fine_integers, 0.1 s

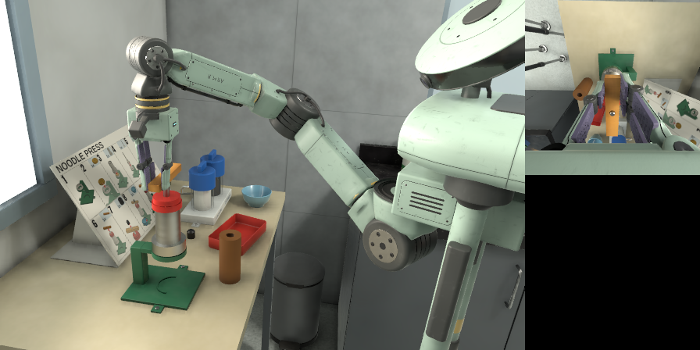R 664 245 304, 0 0 -100, 90 43 0, 23. Base. Camera 45 782 644, 52 -77 -37, -82 -57 4
66401,24480,30357,-16819,-26527,20,2296,0,0,0

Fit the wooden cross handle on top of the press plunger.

66404,24480,29770,-16819,-26525,22,1452,1,2,0
